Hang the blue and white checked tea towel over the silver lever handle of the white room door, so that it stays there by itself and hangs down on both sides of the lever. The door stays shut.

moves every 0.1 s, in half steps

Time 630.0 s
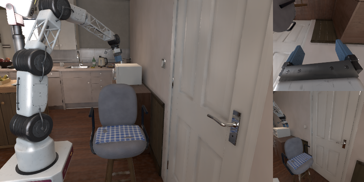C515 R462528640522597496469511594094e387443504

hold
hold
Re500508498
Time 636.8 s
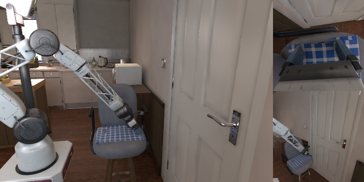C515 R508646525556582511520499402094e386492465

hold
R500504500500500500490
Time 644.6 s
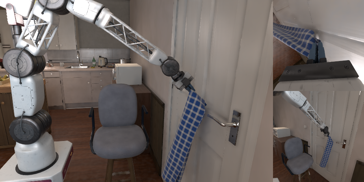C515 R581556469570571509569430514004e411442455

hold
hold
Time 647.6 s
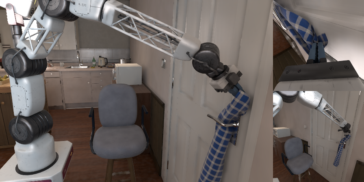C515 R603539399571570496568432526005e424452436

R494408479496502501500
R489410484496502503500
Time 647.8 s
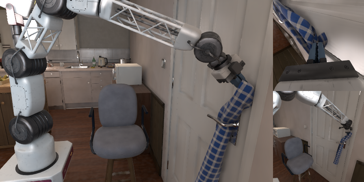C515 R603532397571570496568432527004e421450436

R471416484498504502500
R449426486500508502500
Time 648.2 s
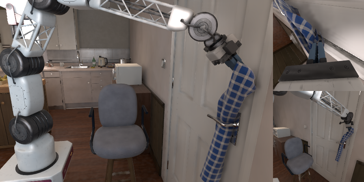C515 R592514394569571491571433522004e410445438

R392510493512522502500
R393530491511522502500
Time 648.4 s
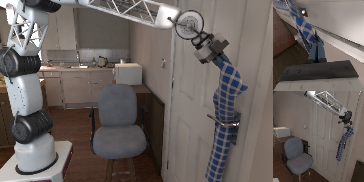C515 R581515394569572489573433513004e400442440

R399550488509522503500
R405562487508522501500
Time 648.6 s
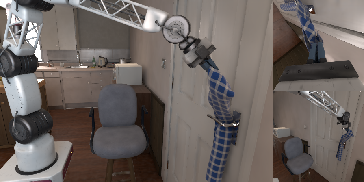C515 R570520393567573486574433505004e392441442

R415574487506522501500
R423582486506520501500
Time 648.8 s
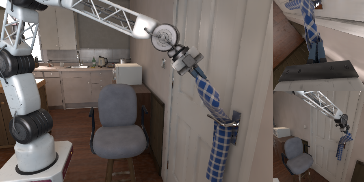C515 R560527391566573483574433497004e386441444

R431590489506520501500
R438596490508520501500
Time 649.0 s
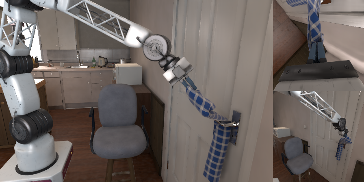C515 R553537390565574480573433490004e383441445

R450602494510518500500
R461606496512514500500
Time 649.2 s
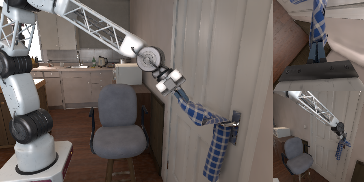C515 R547547389563574478572433483004e382442445

R474610500512514498500
R482612503512514498500
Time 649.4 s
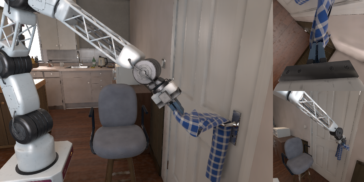C515 R545556389563575479571434478004e385443444

R495614505512514498500
R507612507512514498500
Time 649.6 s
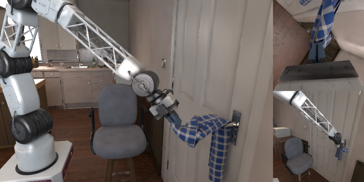C515 R544571390562575478569434470004e390445442

R522610511510510498500
R532606513508504499500
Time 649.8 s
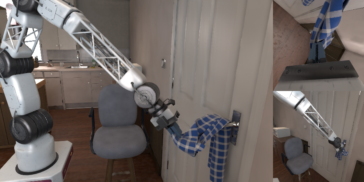C515 R546582391562576479567435465004e397448440

R543602515506502497500
R551598516506502497500
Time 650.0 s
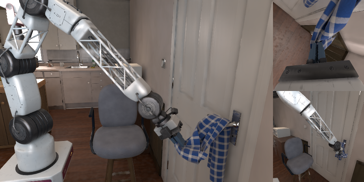C515 R550593392563575480566435463004e407452437

R555598517506502499500e577566486
R554590518504502499500e560578492
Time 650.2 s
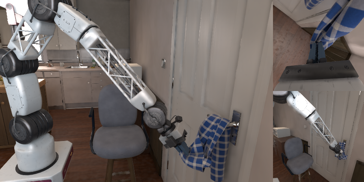C515 R556604394563576481566436461004e416458435

R532556513
R513520504e510520500
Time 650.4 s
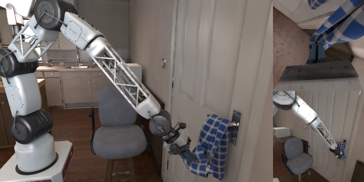C515 R560611395563576482566436460004e419466435

R502500500500500500500e504498499
Re502496500
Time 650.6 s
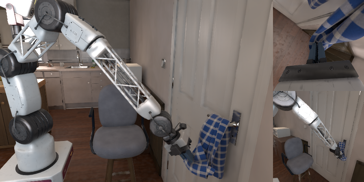C515 R560611395563576482565436460004e420465435

hold
hold
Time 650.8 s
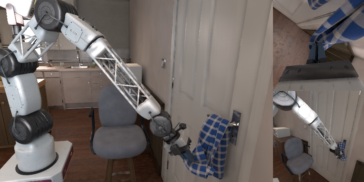C515 R560611395563576482566436460004e420465435

hold
hold
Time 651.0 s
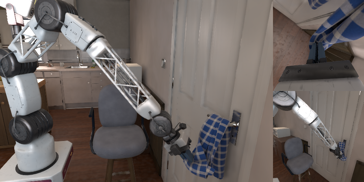C515 R560611395563576482566436460004e420465435

R500500498
hold
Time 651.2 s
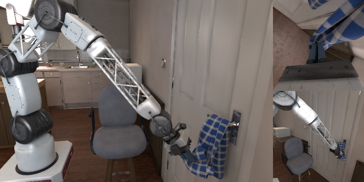C515 R560611395563576482566436460004e420465435

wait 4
R500500500500500500540
R500500500500500500540
R500500500500500500540
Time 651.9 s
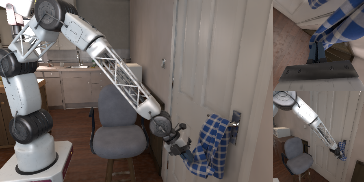C515 R560611395563576482566436460004e420465435

R500500500500500500540
R500500500500500500535
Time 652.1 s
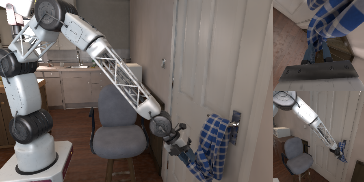C515 R560611395563576482566436460032e420465435

hold
hold
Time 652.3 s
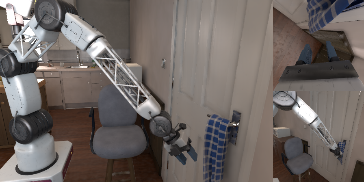C515 R560611395563576482566436460047e420465435

hold
R498498498500500500540
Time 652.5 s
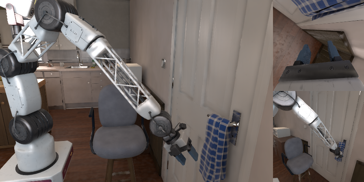C515 R560611395563576482566436460052e420465435

R477488496500500500540e497468496
R452478492500500500528e489442496
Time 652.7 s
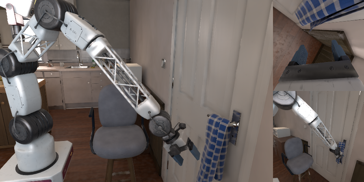C515 R558610395563576482565436460081e420463435

R438472490e479434495
R436472490e473440498
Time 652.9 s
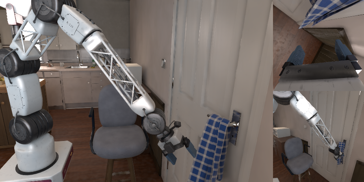C515 R552607394563575482565436460094e417456434

R436472490e465448500
R435470488
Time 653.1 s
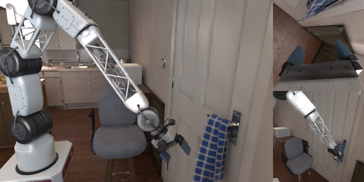C515 R545604393563575482565436460094e414450434

R435470488
R440472490
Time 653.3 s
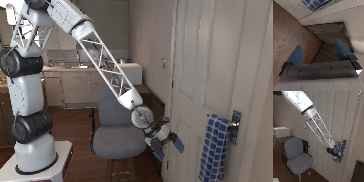C515 R538601392563575482565436460094e409445435

R460482492
hold
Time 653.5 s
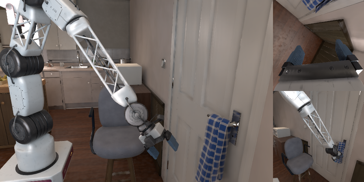C515 R534599391563575482565436460094e406442435

hold
hold
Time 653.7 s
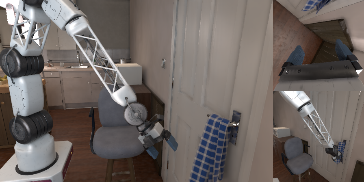C515 R533599391563576482565436460094e406442435

hold
hold
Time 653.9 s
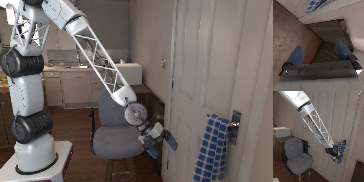C515 R533599391563576482566436460094e406442435

hold
hold
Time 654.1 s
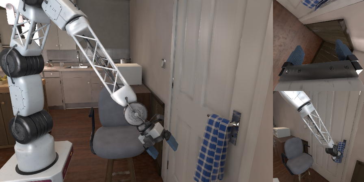C515 R533599391563576482566436460094e406442435

hold
hold
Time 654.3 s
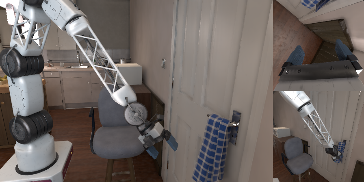C515 R533599391563576482566436460094e406442435

hold
hold
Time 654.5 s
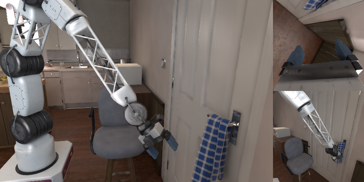C515 R533599391563576482566436460094e406442435

hold
hold
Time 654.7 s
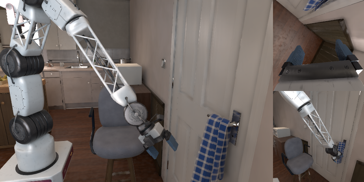C515 R533599391563576482566436460094e406442435

hold
hold
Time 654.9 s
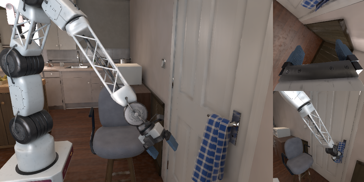C515 R533599391563576482566436460094e406442435

hold
hold
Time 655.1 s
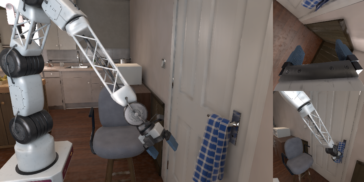C515 R533599391563576482566436460094e406442435

hold
hold
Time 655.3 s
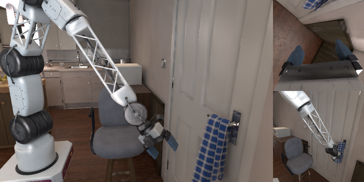C515 R533599391563576482566436460094e406442435

hold
hold
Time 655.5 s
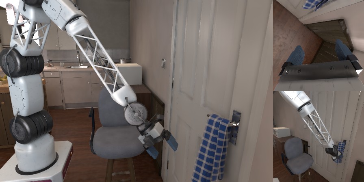C515 R533599391563576482566436460094e406442435

hold
hold
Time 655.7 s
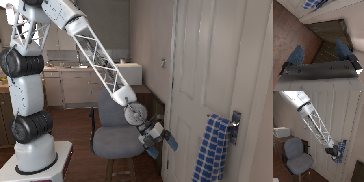C515 R533599391563576482566436460094e406442435

hold
hold
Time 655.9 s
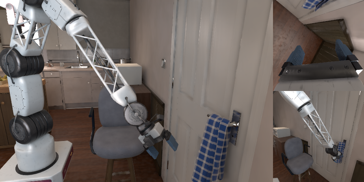C515 R533599391563576482566436460094e406442435

hold
hold
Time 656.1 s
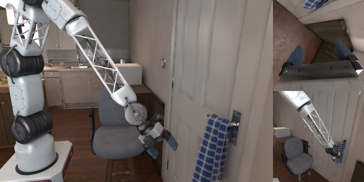C515 R533599391563576482566436460094e406442435

hold
hold
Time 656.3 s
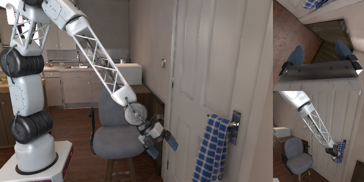C515 R533599391563576482566436460094e406442435

done
